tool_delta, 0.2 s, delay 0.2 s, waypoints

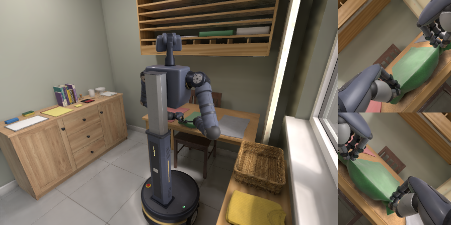R 258 699 1368, 25 86 45, 22 -50 84, 2, tips 15 35 125, 19 53 126, 4 51 127, -13 47 122, -28 49 109. L 101 698 1457, 26 86 44, -61 50 -62, 0, tips 15 -37 125, 21 -51 126, 4 -51 127, -13 -47 122, -28 -49 110. Base. Camera 788, -1 39 92, 100 3 0

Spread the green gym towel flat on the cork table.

R503487490512503500498t502520494i500486494m501493496r500501500l500501500 L503513490488503500500t501484494i500509496m500506497r500499500l500500500 B500500500
